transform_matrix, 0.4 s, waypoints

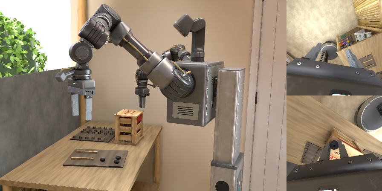R 531 -434 221, 0 0 -100, -82 57 0, 26. L 280 610 383, -1 0 -100, 89 -46 -1, 80. Base. Camera -362 1524 618, 41 -90 -15, -91 -41 2
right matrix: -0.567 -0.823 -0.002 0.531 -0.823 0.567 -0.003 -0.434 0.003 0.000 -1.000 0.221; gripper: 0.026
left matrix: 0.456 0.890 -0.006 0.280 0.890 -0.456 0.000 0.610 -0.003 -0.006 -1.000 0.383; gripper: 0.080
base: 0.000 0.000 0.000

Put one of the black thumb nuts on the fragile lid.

right matrix: -0.568 -0.823 0.003 0.530 -0.823 0.568 0.002 -0.435 -0.003 -0.001 -1.000 0.207; gripper: 0.000
left matrix: 0.456 0.890 -0.006 0.280 0.890 -0.456 -0.001 0.611 -0.004 -0.005 -1.000 0.383
